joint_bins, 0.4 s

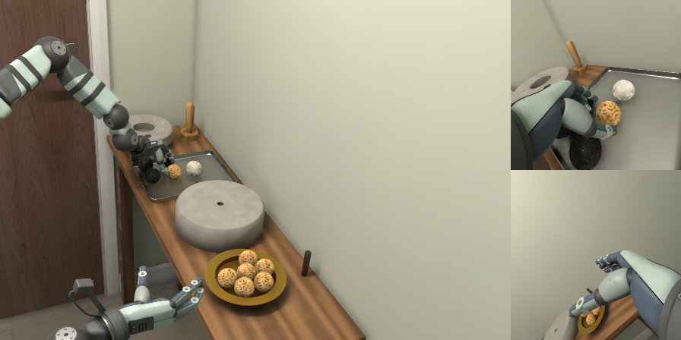R joints 141 59 -4 120 -53 6 3, 515 -217 290, 32 95 5, 95 -31 -3, 81, tips 13 -10 103, 18 89 104, 3 90 105, -11 90 102. L joints 127 63 10 99 27 39 24, 501 538 47, 53 -4 -85, -18 -98 -6, 37, tips 12 -5 105, 13 -72 106, 5 -36 62, -8 -34 55. Torso joints 676. Base. Camera 520 -959 974, 14 84 -52, 99 -10 9

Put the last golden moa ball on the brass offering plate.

128 128 128 128 128 128 128 255 128 128 128 128 128 128 128 128 128 128 128 128 115 123 134 121 124 127 132 96 128 125 128 128 132 128 128 128 128 128 128 128 128 128 128 128
